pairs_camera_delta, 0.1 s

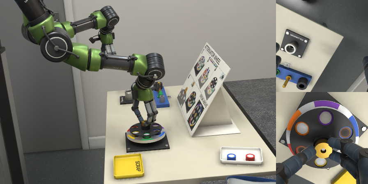R 25 108 1621, 9 94 34, 70 19 -69, 17, tips 0 -17 144, 12 17 146, -12 17 146. L -144 -152 2077, 7 94 34, -40 -29 87, 126, tips 0 75 145, 12 -74 147, -12 -74 147. Base. Camera 743, -7 -94 -34

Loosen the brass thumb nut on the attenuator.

R: position x=+0 y=-1 z=-1 rotation rx=-2.8 ry=-36.3 rz=-12.6 grip=-15 thumb thumb_x=+0 thumb_y=+22 thumb_z=-11 index index_x=+0 index_y=-18 index_z=-7 middle middle_x=+0 middle_y=-17 middle_z=-7 | L: position x=+0 y=+0 z=+0 rotation rx=-0.1 ry=+0.0 rz=+0.0 | base forward=+0 left=+0 turn_left=+0.0
